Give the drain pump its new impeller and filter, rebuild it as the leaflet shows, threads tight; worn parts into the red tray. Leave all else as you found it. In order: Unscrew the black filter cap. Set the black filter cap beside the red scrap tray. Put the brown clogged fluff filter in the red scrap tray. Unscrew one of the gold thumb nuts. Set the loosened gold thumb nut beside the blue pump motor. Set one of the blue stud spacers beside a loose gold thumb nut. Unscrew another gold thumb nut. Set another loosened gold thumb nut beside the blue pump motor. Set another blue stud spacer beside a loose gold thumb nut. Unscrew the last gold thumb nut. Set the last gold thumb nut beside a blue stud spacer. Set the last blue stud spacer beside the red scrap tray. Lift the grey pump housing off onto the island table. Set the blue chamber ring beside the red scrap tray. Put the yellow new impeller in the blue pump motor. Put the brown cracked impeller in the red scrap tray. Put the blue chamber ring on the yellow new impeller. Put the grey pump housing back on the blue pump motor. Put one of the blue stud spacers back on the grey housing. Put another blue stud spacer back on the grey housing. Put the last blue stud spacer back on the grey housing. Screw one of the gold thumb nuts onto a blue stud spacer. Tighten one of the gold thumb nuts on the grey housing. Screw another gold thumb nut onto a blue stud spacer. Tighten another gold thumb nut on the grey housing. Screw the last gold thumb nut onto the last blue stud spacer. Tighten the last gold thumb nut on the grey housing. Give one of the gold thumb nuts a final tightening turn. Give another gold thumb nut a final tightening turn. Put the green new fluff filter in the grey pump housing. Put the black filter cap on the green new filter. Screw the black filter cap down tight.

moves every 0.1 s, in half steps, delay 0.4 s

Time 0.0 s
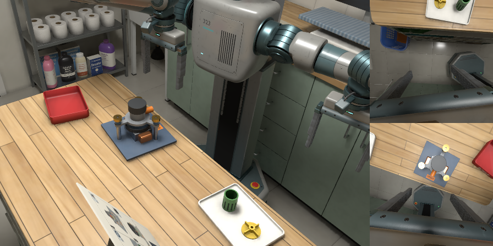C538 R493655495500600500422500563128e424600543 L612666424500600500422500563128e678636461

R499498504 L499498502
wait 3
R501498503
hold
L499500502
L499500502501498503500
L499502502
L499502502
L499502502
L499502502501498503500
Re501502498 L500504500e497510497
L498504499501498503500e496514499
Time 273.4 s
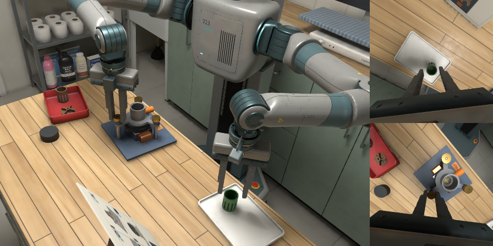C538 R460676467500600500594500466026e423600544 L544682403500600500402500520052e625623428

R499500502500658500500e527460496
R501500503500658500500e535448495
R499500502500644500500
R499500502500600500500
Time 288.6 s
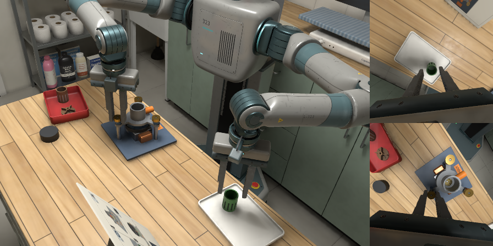C538 R460677467500600500599500485026e423601543 L544682403500600500402500520052e625623428

R501500503500654500500
R501500503500658500500e522462499
R501500503500660500500
R501500503500660500500
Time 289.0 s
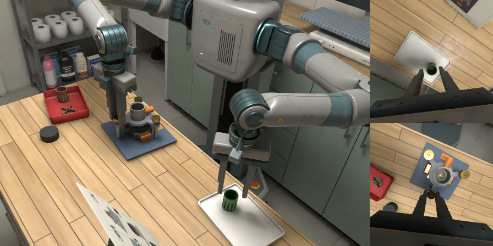C538 R460677467500600500572500430026e424598544 L544682403500600500402500520052e625623428

R499498502500660500500
R499498502500638500500
R499498504499592502500
R499498504
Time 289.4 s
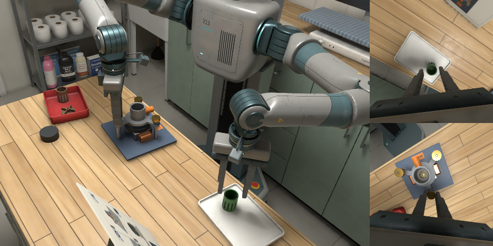C538 R460677467500600500492500400026e427592544 L544682403500600500402500520052e625623428

hold
hold
hold
R499498504500502500512
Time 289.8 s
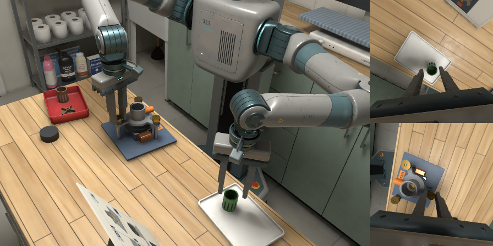C538 R460677467500600500430500428026e431586544 L544682403500600500402500520052e625623428

hold
hold
hold
R499496502
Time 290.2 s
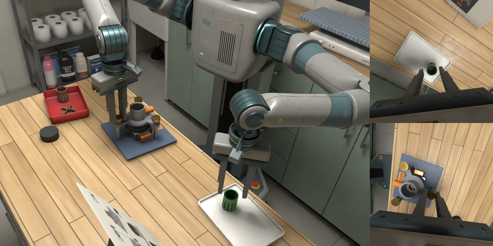C538 R460677467500600500428500431026e431585544 L544682403500600500402500520052e624623428

R501482503
R501466503498498499500
R506448502498478499500
R513442504500454500500
R530448506500418500500
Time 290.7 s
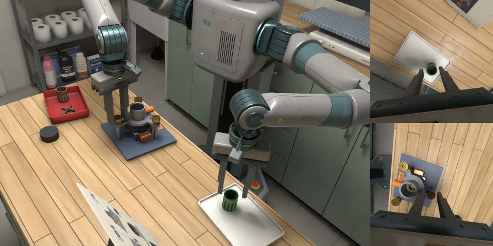C538 R460677467500600500427500431038e431585544 L544682403500600500402500520052e624623428

R546460507500390500500
R559474507500372500500
R565484507500364500500
R567492508500362500500e508526471
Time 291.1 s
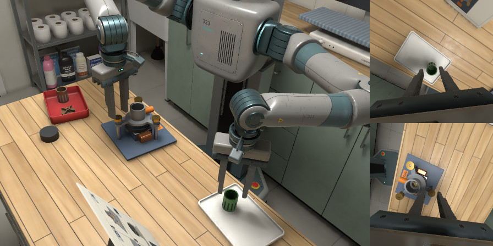C538 R461669467500600500438500421038e432583545 L544682403500600500402500520052e625623428

R569496508500362500500
R570500506500362500500
R570504506500364500500
R565508507500370500500
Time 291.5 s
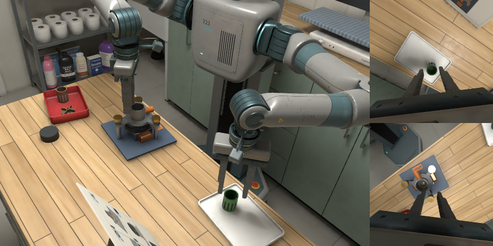C538 R470665468500600500504500400038e432585544 L544682403500600500402500520052e625623428

R559512507500382500500
R544514506500416500500
R530514506
R515510505
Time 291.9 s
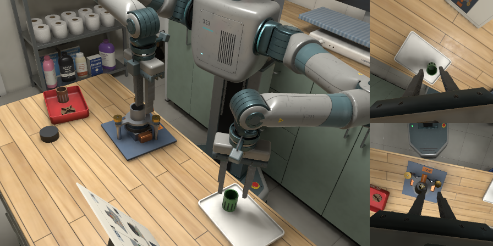C538 R482665469500600500573500432038e433589539 L544682403500600500402500520052e624623428

R507506504501496498500
hold
hold
hold
